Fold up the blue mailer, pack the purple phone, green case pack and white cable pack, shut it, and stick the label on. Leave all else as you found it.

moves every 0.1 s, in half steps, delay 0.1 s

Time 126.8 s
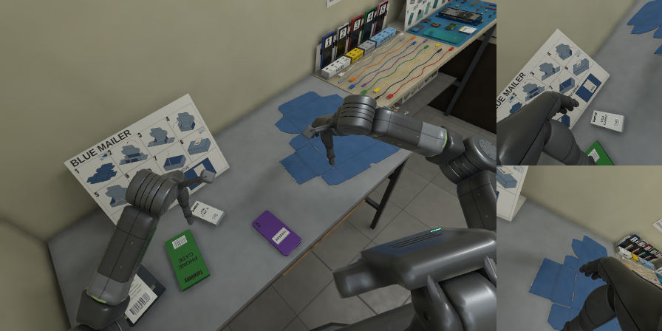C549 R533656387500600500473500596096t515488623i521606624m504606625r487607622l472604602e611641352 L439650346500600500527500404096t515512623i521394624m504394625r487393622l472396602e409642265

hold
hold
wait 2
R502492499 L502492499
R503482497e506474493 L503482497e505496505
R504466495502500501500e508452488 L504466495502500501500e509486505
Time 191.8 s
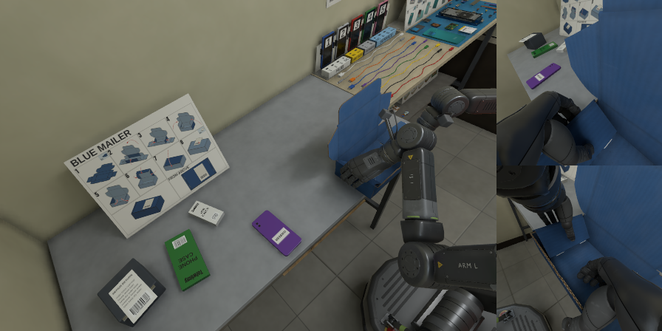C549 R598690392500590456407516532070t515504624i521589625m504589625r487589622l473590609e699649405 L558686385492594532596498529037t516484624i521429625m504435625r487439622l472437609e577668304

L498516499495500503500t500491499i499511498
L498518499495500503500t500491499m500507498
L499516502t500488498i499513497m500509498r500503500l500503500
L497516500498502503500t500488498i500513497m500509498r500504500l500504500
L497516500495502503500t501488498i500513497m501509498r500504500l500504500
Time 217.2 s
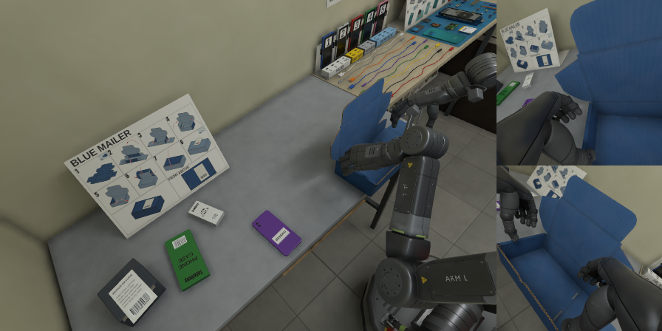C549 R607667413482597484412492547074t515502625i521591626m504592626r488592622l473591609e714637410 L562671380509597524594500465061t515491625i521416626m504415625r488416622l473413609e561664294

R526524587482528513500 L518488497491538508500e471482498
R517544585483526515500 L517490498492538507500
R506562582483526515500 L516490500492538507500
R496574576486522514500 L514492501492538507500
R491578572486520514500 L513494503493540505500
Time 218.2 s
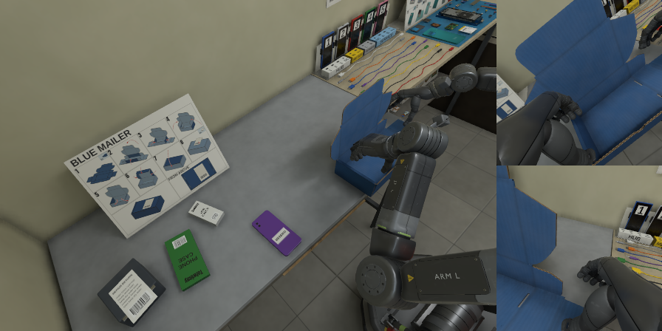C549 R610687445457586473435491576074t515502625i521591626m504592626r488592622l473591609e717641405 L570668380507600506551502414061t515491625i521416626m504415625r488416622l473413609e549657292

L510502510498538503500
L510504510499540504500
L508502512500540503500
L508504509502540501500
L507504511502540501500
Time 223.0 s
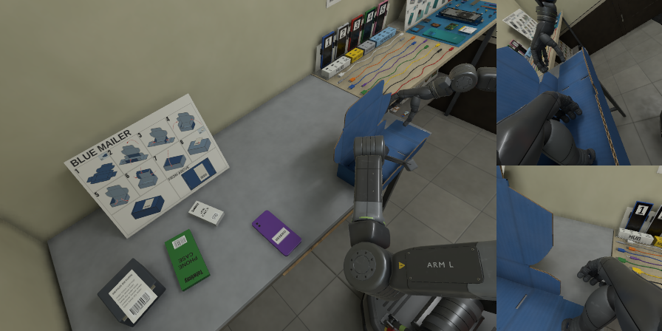C549 R610687445457586473435492576074t515502625i521591626m504592626r488592622l473591609e717641405 L577692389500600500442500418061t515491625i521416626m504415625r488416622l473413609e544651296

hold
hold
R485506478500496500500t500504500i500497500m500495500r500496500l499496501 L498500496500494500500
R469514455500494500500 L498504496500490500500
R459514436500494500500t500504500i500497500m500495500r500496500 L498518496
R466506437503498500500t500504500i500497500m500496500r500496500l500502499 L498530496
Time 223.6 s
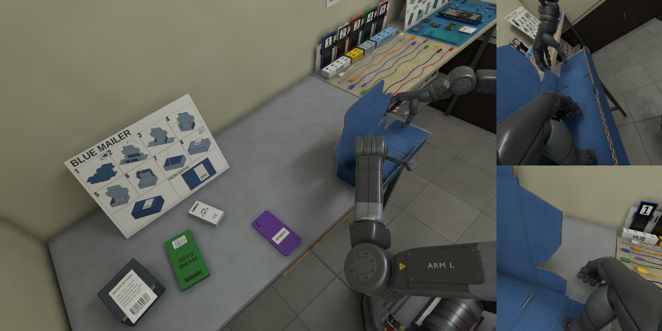C549 R607688441458586472434492574069t515505625i521589626m504588626r488589622l473585610e716643404 L577692389500600500445500416061t515491625i521416626m504415625r488416622l473413609e544652295

R489500443508500493500i500497500 L498526496
R517496452514500488500t500501500i500501500m500499500 L498518496
R526494454521502483500t500506500i500498500m500498500e525502484 Lt499498500
R520496447523502480500t501512499i500494500m500496499r500495500l499499498
R502496440525504479500t501516499i500489500m500495499 Lt499497500
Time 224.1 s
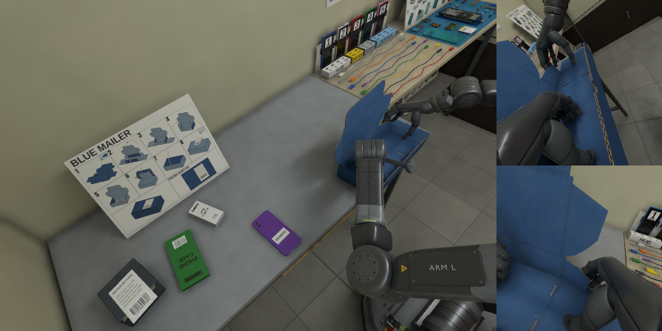C549 R607689428464591480433490573063t515509625i521589626m504584626r488585622l474583611e717647400 L577694389500600500446500416062t515493624i521416625m504416625r488416622l473413609e545652295

R489496440526504480500t500496500i500496500m500502500r500501500l499503498
R475496444522502485500 Lt499496500
R466498453515502491500 Li501498500m500500501
R456500465508500496500 Lt499496500
R452500477504500501500i501500499 Lt499495500
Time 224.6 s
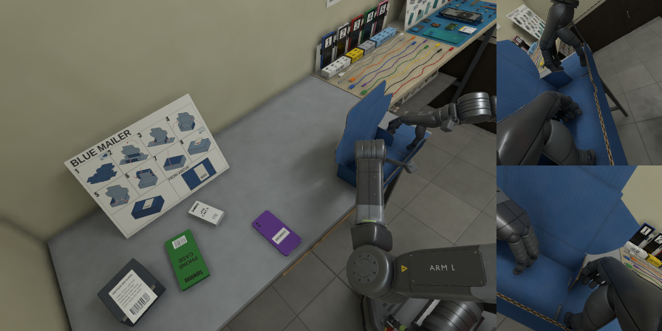C549 R605688415476597498434485573059t515511624i521584626m504584625r488585622l472586609e711655394 L577694389500600500446500416062t515492624i521416625m504416625r488416622l473413609e545652295

R452502490
R456502498 Li500499500
R470502502
R486500502 Lt499494500
Ri500501501
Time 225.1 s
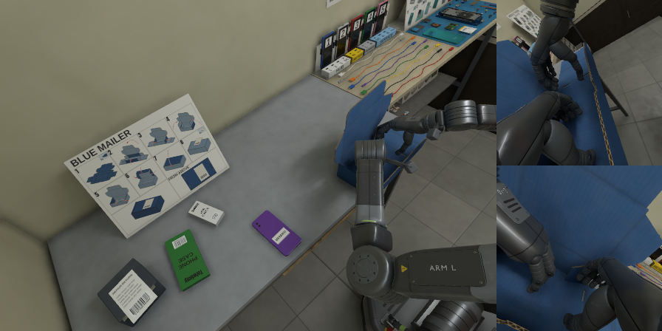C549 R595689412476597500434483573059t515510624i521584625m504584625r488585622l472586609e701659393 L577694389500600501446501416062t515492624i521415625m504415625r488416622l473413609e545652295

hold
Lt498493500
Rm500501500 Li499500500
R503498502t500497500i500502500m500504500r500503500l500503500
R527498504t500495500i500504500m500507500r500505500l500505500 Lm501500501
R553496511498500499500t500495500m500508500 Lt498492500
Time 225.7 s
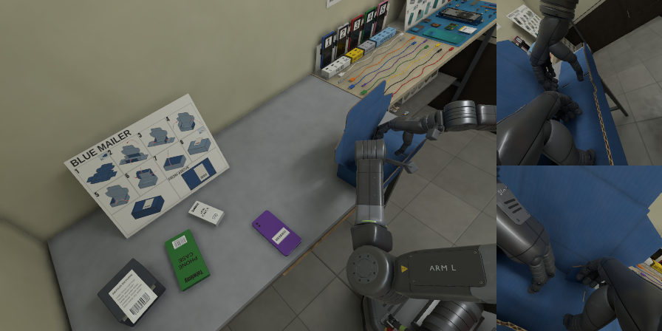C549 R595689412475597500434483573062t515508624i521586626m504585625r488586622l472589609e701659392 L577694389500600501446501416062t515492624i521415625m504415625r488416622l473413609e545652295

R563498527494498498500i500503500m500504500
R558492543489498501500m500500499e564454528 Lm500501501
R551466551488498506500m500498500
R547436550491500508500 Lt498492500
R541422532503500510500 Li501500500
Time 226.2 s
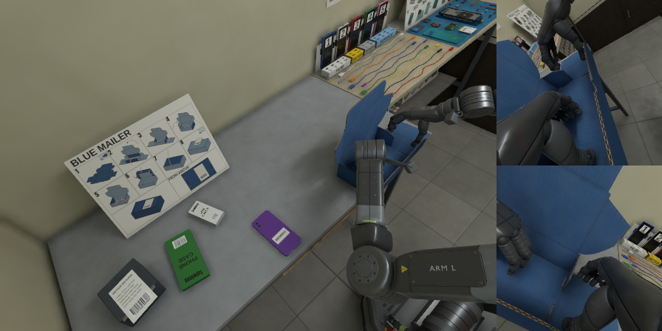C549 R609684420474596494433486573070t515504624i521589626m504590625r488590622l472591609e715651397 L577694389500600501446500416062t515492624i520415625m504415625r488416622l473413609e545652295

R536430513513502510500
R529450490524504511500 Lt498491500
R520468478531506512500
R512482469534506512500
R509486466535506510500
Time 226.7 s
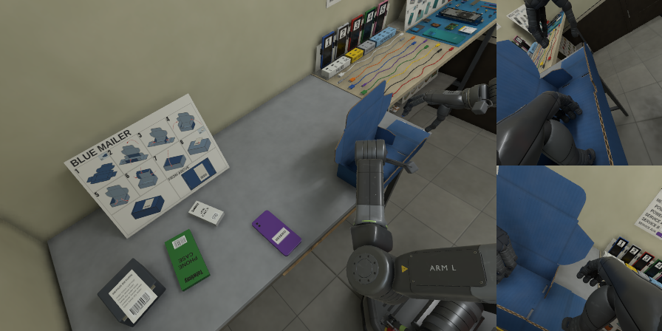C549 R617671421465593511437468571070t515504624i521589626m504589625r488590622l472591609e727644396 L577694389500600501446500416061t515491624i521415625m504415625r488416622l473413609e545652295

R507488465535508510500 Lt498491500
R509492466535508510500e514536437
R508502468535508510500
R508516471533506511500 Lm500502501
R505550478523504506500
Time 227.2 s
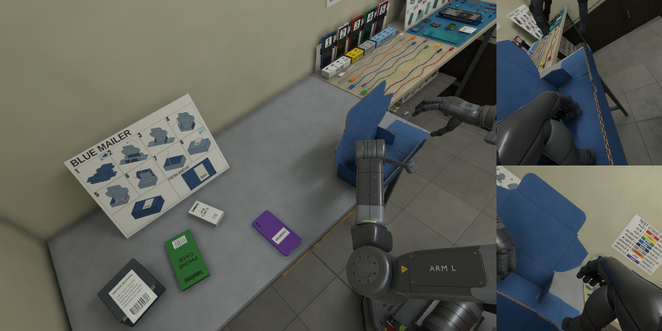C549 R619669413458582540446442561070t515504624i521589626m504589625r488590622l472591609e731653381 L577694389500600501446500416061t515491625i521415625m504415625r488416622l473413609e545652295

R499578492513502503500
R482564519e482520478 Lm501502500
R464528543498500499500
R450504547497500498500
R444502535495500496500 Lt499492499
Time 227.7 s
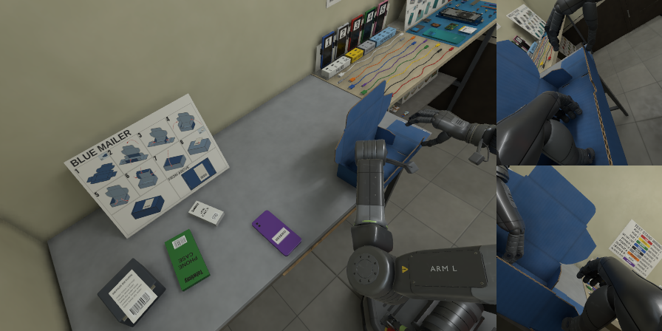C549 R616680416457577546448437557071t515504624i521589626m504589625r488590622l472591609e729659371 L577694389500600500446500416060t515490625i521415625m504415625r488416622l473413609e545652295

R444502516495500496500
R441500504497500495500t500502500 Lt499492499
R445500495497500495500 Li499500500
R452500490495500496500t501503500 Lt499494500m500502501
R460500483e459514503
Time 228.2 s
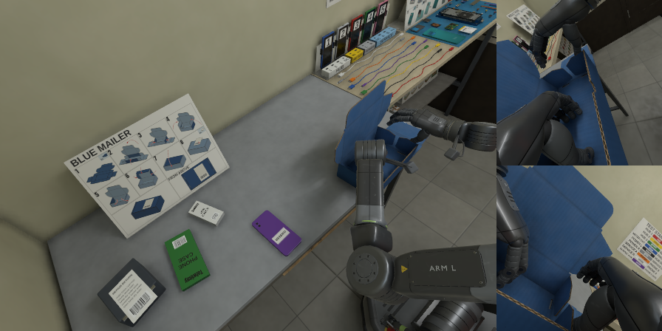C549 R603680418460581544445441559071t513503624i521589626m504589625r488590622l472591609e715664376 L577694389500600501446500416058t514489624i521415625m504415625r488416622l473413609e545652295

R463500476497500498500t503502501 Lt500495500
R468502469 Lt500496500
R475500467t503500500
R486500476t503499500
Rt502498500 Lt500497500
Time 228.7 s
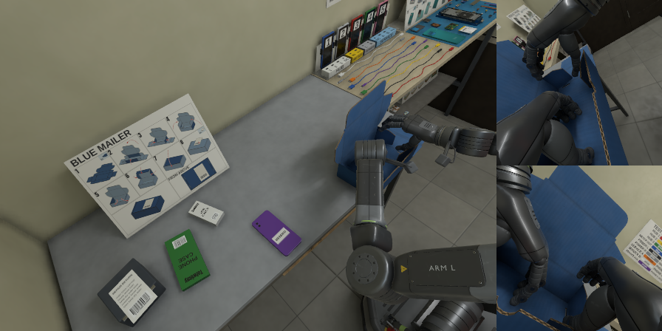C549 R595680412461582542444443560068t515507625i521589626m504589625r488590622l472591609e706668375 L577694389500600501446501416058t514489624i521416625m504416625r488416622l473413609e545652295

hold
Rt501498500 Lt500498501
hold
Rt500498499 Lm499501500
Lt501499500
R499504504t499498499
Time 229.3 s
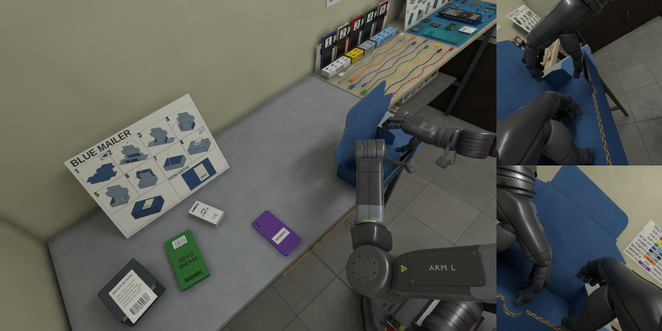C549 R595680411461582542445443560069t517505625i521589626m504589625r488590622l472591609e706668374 L577694389500600501446500416058t514489625i521416625m504416625r488416622l473413609e545652295

Rt499498500
Rt499498500 Lt501500500i501500500
Rt499498500
hold
Rt499499500 Lt502500501m500500501
R505500509t499499500 Lt502501501
R522500527
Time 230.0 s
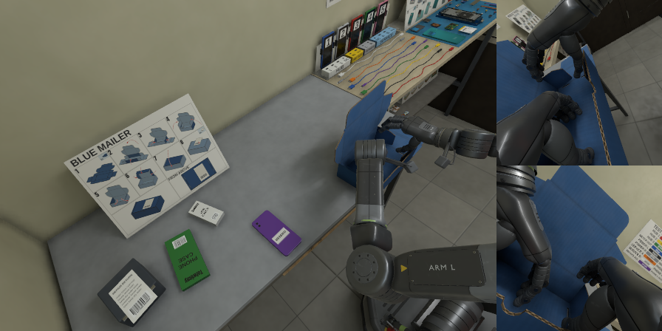C549 R595681412461582542445443560071t516503624i521589626m504589625r488590622l472591609e706668374 L577694390500600500446500416058t514489624i521416625m504416625r488416622l473413609e545652295

R539498541502500501500t499500500
R549496539503500505500 Lt502502500
R560498525505500507500e566472501
R582504509508500506500t500501500e589464484 Lt502502500m500499500
R595508496511502509500e599462459
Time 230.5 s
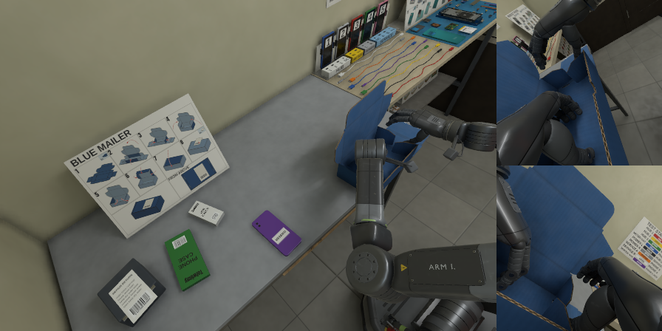C549 R605681419459580544446440559071t515503624i521589626m504589625r488590622l472591609e716664376 L577694390500600500446500416059t515490625i521416625m504417625r488416622l473413609e545652295

R589514479516502515500e590476419 Lt502502500m499498500
R574516464521500519500e564492377
R556542465520500516500e535506369 Lt502503500i499500500
R539576477514500511500e506512405 Lm500498501
R505578504508500506500e476524450 Lm500498501
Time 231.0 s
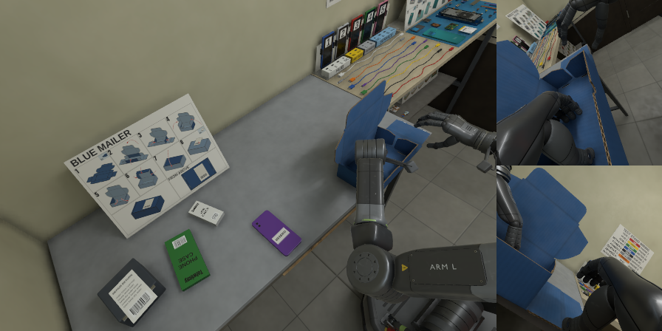C549 R625684414451568554454427550070t515504624i521589626m504589625r488590622l472591609e735659356 L577694390500600500446500416059t514490624i521415625m504416625r488416622l473413609e545652295

R470544535e453532488 Lt503504501
R460498544e455528502
R474470526500500500500
R499456520497498500500 Lt503504500
R519452538494496501500 Lm500497501
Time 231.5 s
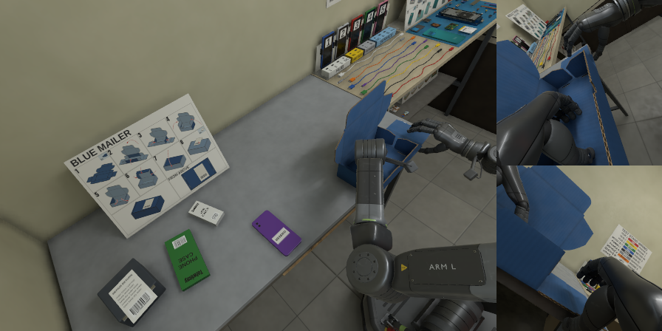C549 R622692419448564556456424548070t515504624i521589626m504589625r488590622l472591609e728664351 L577694390500600500446500416059t515490625i520416625m504416625r488416622l473413609e545652296

R535458561492494501500t500501500 Lt503505500
R549468580492492501500e550452573
R536466564490492500500
R505454532490492500500t500503501
R478442503488492498500 Lt503505500
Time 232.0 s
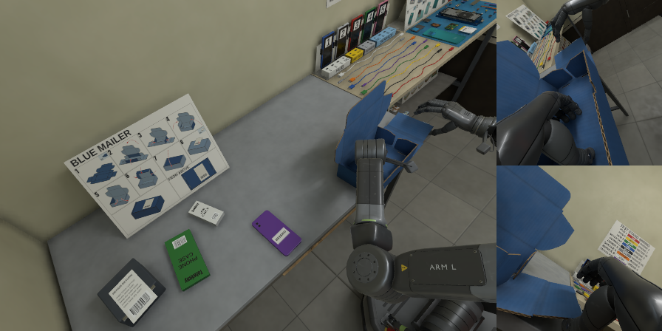C549 R630683432445568549454426550072t515503624i521589626m504589625r488590622l472591609e737655364 L577694390499600501446500416059t515490624i520416625m504416625r488416622l473413609e545652295

R468438492488492498500t500504501
R463440489487496497500t500504500 Lm500496501
R455448482485500493500t500504500 Lt502505500
R450454476485502490500
R447456473485502490500 Lm501496501
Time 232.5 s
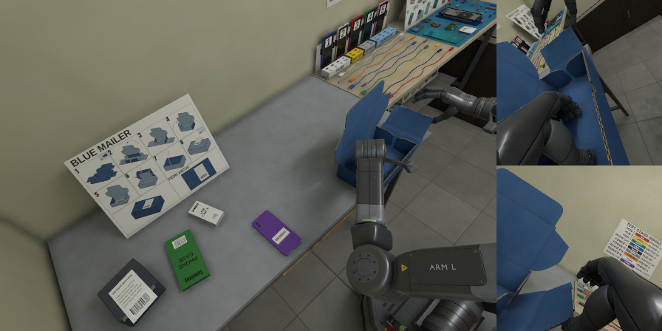C549 R623669430444573539451433556071t515504625i521589626m504589625r488590622l472591609e739643385 L577694390499600501446500416061t516491624i520416625m503416625r488416622l473413609e545652295

R450462473485510490500 Li501500500
R450474473485518490500t501503500e424542524 Lt500503500
R451482471486524492500e409560509
R452486470486526492500e396566499 Lt499503500m501496501
R458490472486528492500e395564488 Lt499502500
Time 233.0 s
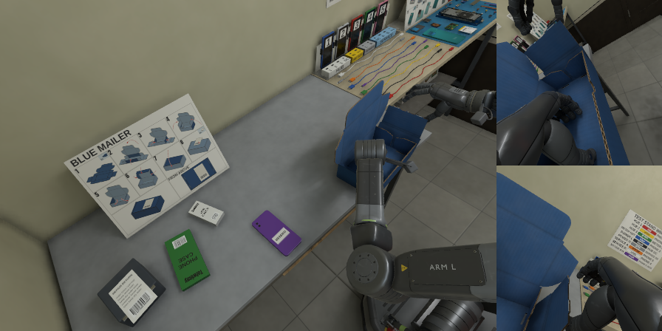C549 R612661424454582535453445569068t514506624i521589626m504589625r488590622l472591609e723649393 L576694390500600501447501416061t517492624i521416625m504416625r488416622l473413609e545652295

R463498476485530496500t501500500e399556479
R468504479486532499500t502499500 Lt499502501
R469508481484530500500 Lt498502501
R474512484483530502500t502498500
R480516489482528503500 Lt498502500
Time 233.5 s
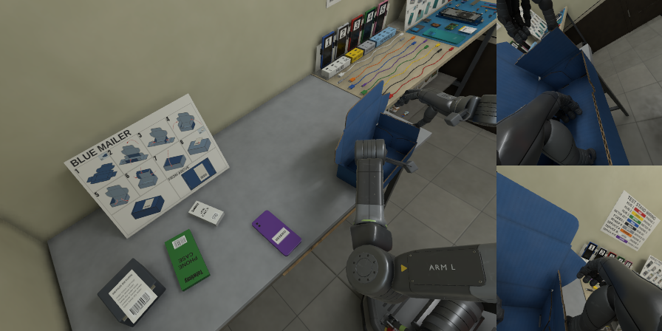C549 R604661418466587534471455585068t515506624i521589626m504589625r488590622l472591609e700663388 L577694390500600501446500416061t516491625i521416625m504415625r488416622l473413609e545652295

R487520494479528504500 Lt499498500i500502500m500501500
R488520496479528504500t503498500 Lt500492499i499505500m500502500
R488524498479526504500t504497500 Lt500486499i499508500m500504500
R488528498478524503500 Li500506500m500505500
R490532500474520500500 Lt500490499i500503500m500504500
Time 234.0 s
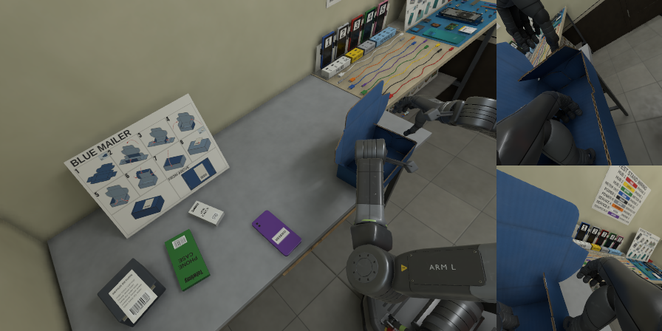C549 R601666415470592526492470595068t514506624i521589626m504589625r488590622l472591609e686668381 L577694390500600500446500416059t516491625i521418625m504415625r488416622l473413609e545652295

R492534501476518499500t503497500e467504487 Lt500493500i501500500m500501500
R493534502477518500500e477500497 Lt500497500i500499500
R498534503480516499500t502497500e487498500 Lt500499500i500498500m500499500
R498532503483514502500e489502494
R498532503483514502500t501498500e490504487 L501518496500500500500t500501500i500497500
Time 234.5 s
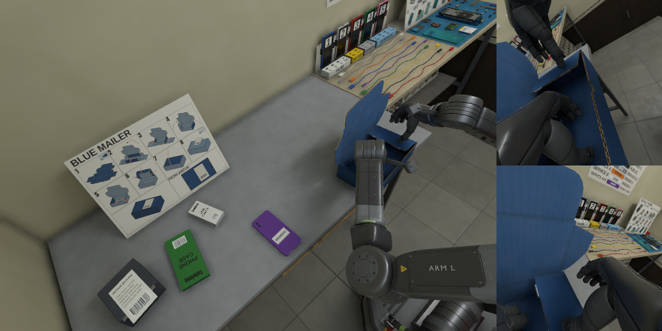C549 R599674414473596512508490599071t516504624i521589626m504589625r488590622l472591609e679669378 L576694389500600500446500416054t515488624i521420625m504418625r488416622l473413609e545652295

R501538506485516503500
R505544509486518502500 Lm500498500
R505538507490514503500t499501500 Lt500502500
R502520504
Rt498502500
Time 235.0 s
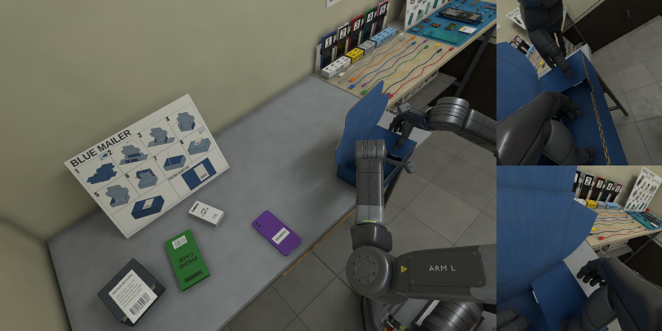C549 R600683415472596503520503598073t517502624i521589626m504589625r488590622l472591609e678670374 L577694389500600500446500416055t515488624i521420625m504417625r488416622l473413609e545652295

R500502503t498503500
hold
R500504503501502498500t499505500i500498500m500497500r500497500l500496501
R497512508502510501500t499510500i500492500m500491500r500492500l500490501
R493520509502518501500t499514500i500489500m500488500r500489500l500488500
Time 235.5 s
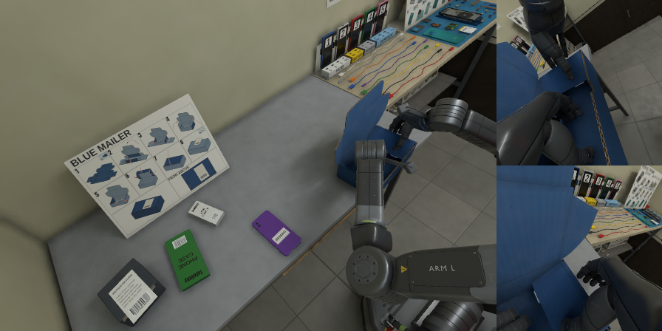C549 R600683415471596503521503598072t516502624i521589626m504589625r488589622l472590609e678670374 L577694389500600501446500416055t515488624i521420625m504416625r488416622l473413609e545652295

R493516505502522504500t499514501i500489500m500488500r500488500l500490499
R498508499502524504500t499500500i500488500m500488500r500488500l500490500
R502502494502524504500t500497500i500487500m500488500r500488500l500488500
R502502494500522503500i500487500m500488500r500487500l500488500
R499504494502514501500i500499500m500487500r500487500l500488500
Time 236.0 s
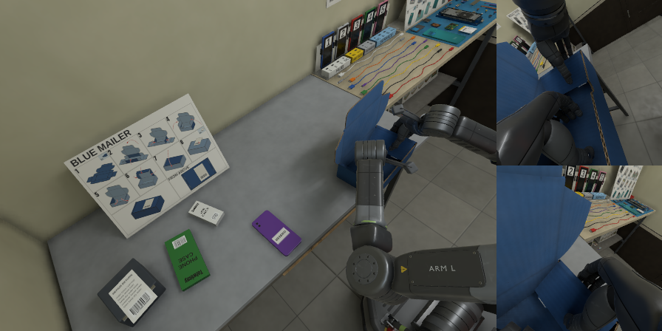C549 R599686416469595509538503592047t515509624i521572626m504570626r488571622l472571609e674671370 L577694389500600501446500416055t515488624i521420625m504416625r488416622l473413609e545652295

R498508496t500510500i499495498m500500499r500496499l500498500
R497512498502500497500t501523498i499489497m500500498
R500516500504498495500t502533494i499483495m500496496
R500516503504498495500t502529494i499482495m500493497
R502516501504498495500t501523493i499476492m501486496r500498500l500498500
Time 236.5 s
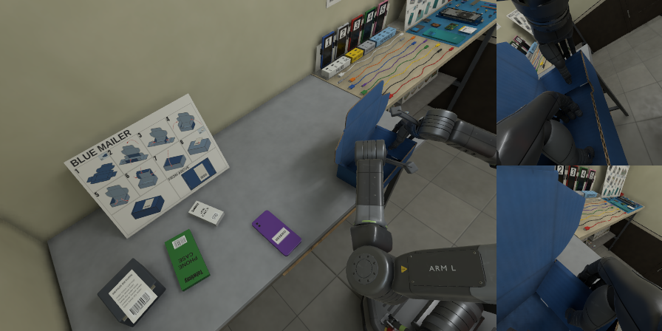C549 R599687416471595513544501590028t516522624i521568625m504564624r488562621l472564609e673671368 L577694389500600501446500416055t515488624i521420625m504416625r488416622l473413609e545652295

R502514501502498494500t500516495i499477493r500492500l500492500e505500507
R502516501502498494500i499477493m501490498l500492500e507500508
R502518501502498494500r500494500 L500518497
R503520500
R503520500499498494500t498519494
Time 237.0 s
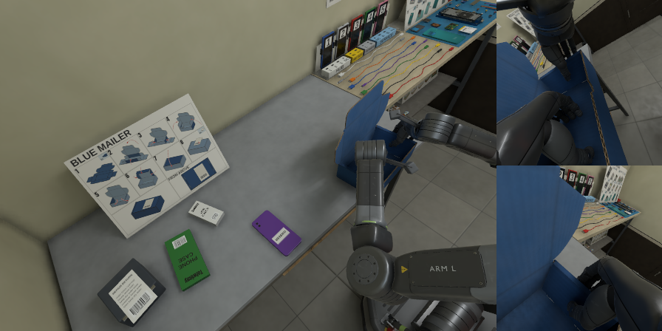C549 R600688417473595517544496590016t518528623i521561625m505556624r488555621l472557609e674671369 L577694389500600501446500416055t515488624i521420625m504416625r488416622l473413609e545652295

R503522502t500522493i499483494m499495498
hold
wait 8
R504522501t500515496i500488496m501497499
R504522498t500505499i500496499m500499500
R502524497t500499500i500501500m500501500r500501500l500501500
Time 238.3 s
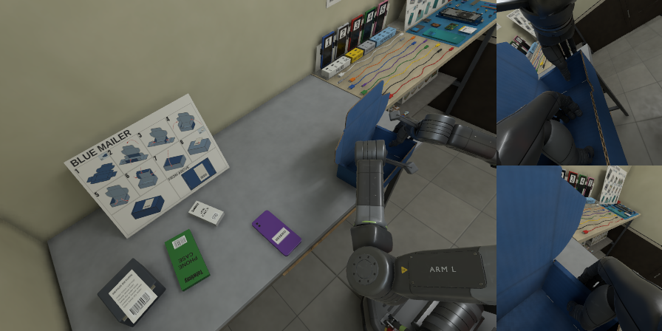C549 R600688417474595518543495590016t518528623i520561625m504556624r488554621l472556609e674671370 L577694389500600501446501416055t515488624i521419625m504416625r488416622l473413609e545652295

Rt499498500i500501500r500502500l500502500
R500516497t497498500i500501500m500502500r500503500l500503500
R500508497t497499500i500501500m500502500r500503500l500503500
R500506497t497498500i499503500m500503500r500503500l500503500
R500504500500500500500i499502499m500503499
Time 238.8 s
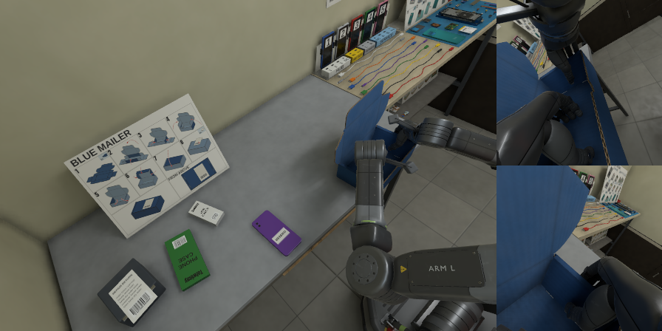C549 R601691416475595517543495590023t520524623i521565626m504559624r488557621l472559609e675672369 L577694389500600501446500416055t515488624i521420625m504416625r488416622l473413609e545652295

hold
Rt497500500m499500500
Rt495501501i501500500m500503502r500508500l500508500
Rt496505501i501498500m501502502r500502500l500502500
Rt498513499i501494499m501499500l500499500
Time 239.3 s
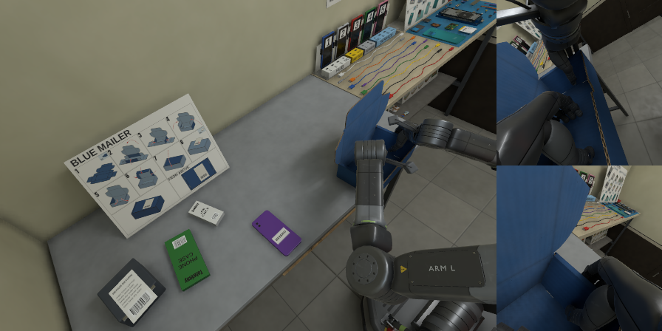C549 R601691415475595517543495590028t517521624i520566625m503563625r488562621l472565609e675672368 L577694389500600501446500416055t515488624i521420625m504416625r488416622l473413609e545652295

Rt500524494i500488497m501495498
Rt501530490i500485495m500493497
Ri500484495
Rt501528490i499481494m500493498r500497500l500498500
Rl500497500
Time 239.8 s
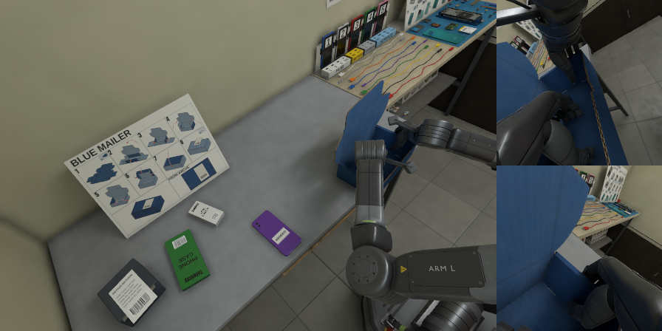C549 R601691415475595517543495590020t517528623i521565625m504560624r488561621l472562609e675672368 L577694389500600501446500416055t515488624i521420625m504416625r488416622l473413609e545652295

Rt501527490i499480493m501492497r500496500l501497500
Ri500479493m501491497r500496500l501497500
Rt503516495i500484495m500494498
Rt502509497i500484494m500494498l500498500
Rt502513496i499483494
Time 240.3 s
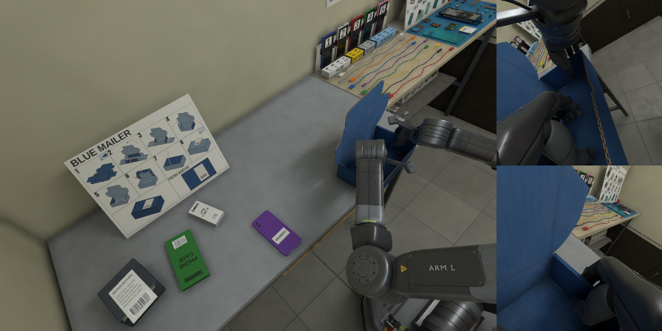C549 R601691416476595517544495590005t516538621i521561625m504556623r488555621l473558609e675672368 L577694389500600501446500416056t515489624i521420625m504416625r488416622l473413609e545652295

Rt502516494i499482493m500494498
Rt503517493
Rt503519492i500479492m500491497r500497500l500497500
hold
Rt503517493i500483494m501492497
R498504496t502515495i500485495m501494497
R497508498t502512496i500486495
R497510498t502510497m500495498
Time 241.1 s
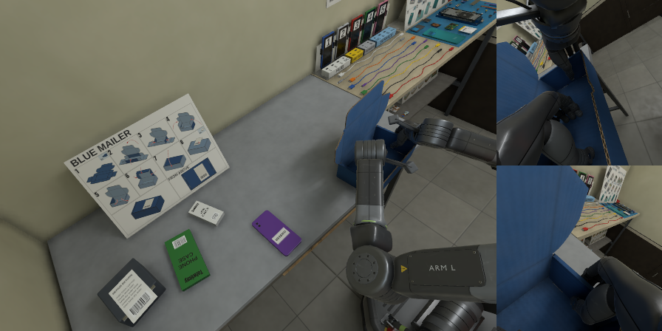C549 R601691416476595518544495590004t516538622i520559625m504554624r488552621l473554609e675672369 L577694389500600501446500416056t515489624i521420625m504416625r488416622l473413609e545652295

R497514498t501509497
R497518498t501509497m500496498
R497520498t501508497i499487495
Rt501508498i499488496m501497499
hold
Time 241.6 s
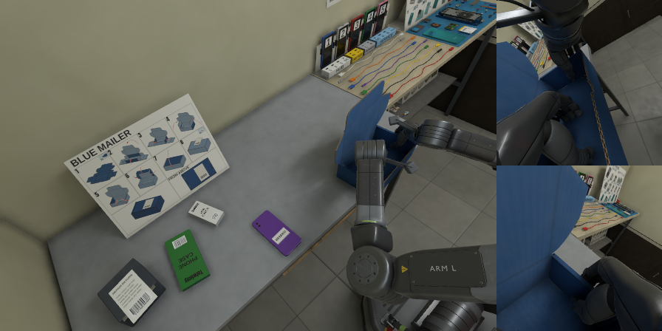C549 R601692416475595518544494590004t517537623i521558625m504553623r488552621l473554609e676672368 L577694389500600501446500416056t515489624i521420625m504416625r488416622l473413609e545652295

Rt499507498
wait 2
R498508496 L502504497
R498502496 L500494497
L482492501
R494502501 L461490507t500501500i500498500
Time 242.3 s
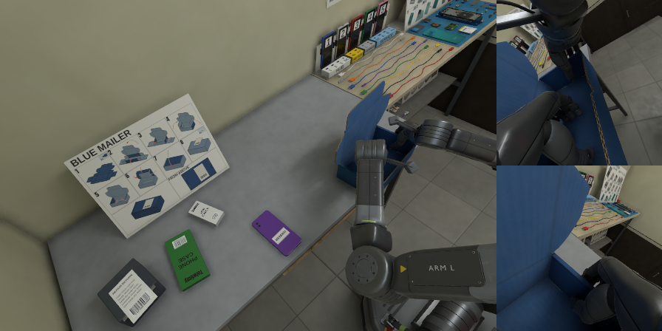C549 R601692416475595518544495590005t518536623i520557625m504553624r488552621l473554609e676672368 L577694389500600500446500416058t515489624i521417625m504416625r488416622l473413609e544652295

R485504516498502499500 L450494524500502500500
R470504535 L452496541500504500500
R461504546500504500500 L456498552500504500500
R460504550500504500500e456480529 L458500556500504500500
R460504550500504500500 L458500556500504500500l499501500
